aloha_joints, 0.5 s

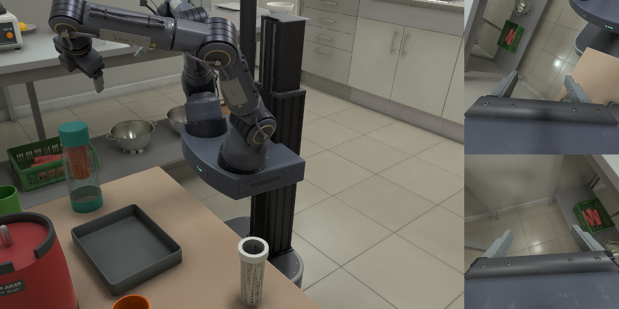R joints 109 -62 7 128 57 92 84, 252 -331 277, 71 -15 -69, -10 -99 12, 110. L joints 5 30 29 56 6 98 51, 493 95 333, -14 -62 -77, -51 71 -49, 87. Torso joints 406. Base. Camera 629 1156 659, -41 -78 -48, -89 46 1
[0.085, 0.524, 0.506, 0.975, 0.113, 1.709, 0.893, 0.79, 1.896, -1.074, 0.126, 2.238, 1.003, 1.601, 1.460, 1.00, 0.406, 0.000, 0.000, 0.000]

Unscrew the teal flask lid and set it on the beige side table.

[0.103, 0.576, 0.635, 0.939, -0.137, 1.743, 0.033, 0.79, 1.762, -1.079, 0.430, 2.193, 1.038, 1.627, 1.509, 1.00, 0.406, 0.000, 0.000, 0.000]
